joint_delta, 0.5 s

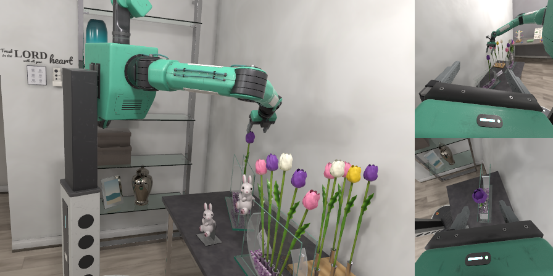R joints 92 71 -104 104 -65 45 -48, 599 -317 1244, 29 58 -76, 92 -40 5, 72. L joints 9 36 40 123 124 -90 124, 402 356 1460, 32 -95 -7, -87 -26 -41, 110. Torso joints 918. Base. Camera -475 -1342 1528, 59 77 -23, 80 -59 8

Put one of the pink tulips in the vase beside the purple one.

R543562479558323456795500 L500500500500500500500500 B500500500
